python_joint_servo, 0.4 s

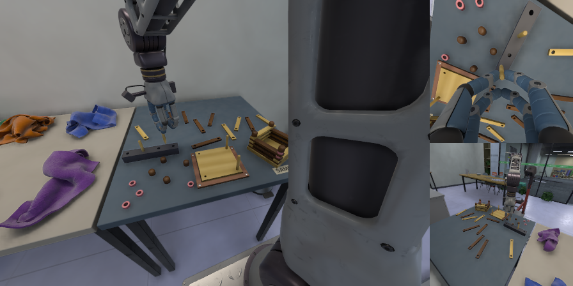R joints -21 11 102 0 66 -2, 769 172 117, 0 0 -100, 92 38 0, 4, tips 19 -9 147, 18 11 147, -18 5 145, -18 -6 146. Torso joints 192. Base. Head -20 39. Camera 330 161 375, 73 -27 -63, -34 -94 0
arm.servo_j([-0.364, 0.192, 1.788, 0.002, 1.159, -0.029])
arm.gripper.move(0.004)
arm.move_thumb(0.019, -0.009, 0.147)
arm.move_index(0.018, 0.011, 0.147)
arm.move_middle(-0.018, 0.005, 0.145)
arm.move_ring(-0.018, -0.006, 0.146)
torso.move(0.192)
base.move(0.000, 0.000, 0.000)
head.move(-0.350, 0.679)

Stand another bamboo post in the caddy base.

arm.servo_j([-0.216, 0.067, 1.955, 0.001, 1.119, -0.177])
arm.gripper.move(0.000)
arm.move_thumb(0.019, 0.002, 0.142)
arm.move_index(0.018, -0.006, 0.140)
arm.move_middle(-0.018, -0.007, 0.139)
arm.move_ring(-0.018, 0.006, 0.140)
